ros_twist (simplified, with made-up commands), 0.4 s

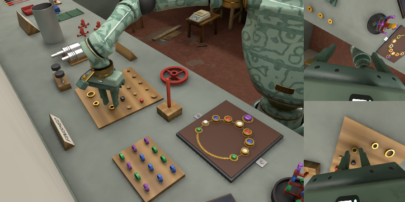R 532 -465 899, 0 0 -100, 22 -98 0, 29. L 457 242 1087, 0 0 -100, 0 -100 0, 110. Base. Camera 944 49 1450, -58 -47 -66, -57 82 -8

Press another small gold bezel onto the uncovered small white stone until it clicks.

right_twist: {linear: {x: 0.002, y: -0.001, z: -0.032}, angular: {x: 0.00, y: 0.00, z: 0.00}}
right_gripper: {position: 0.029}
left_twist: {linear: {x: 0.000, y: 0.000, z: 0.000}, angular: {x: 0.00, y: 0.00, z: 0.00}}
left_gripper: {position: 0.110}
cmd_vel: {linear: {x: 0.000, y: 0.000}, angular: {z: 0.000}}
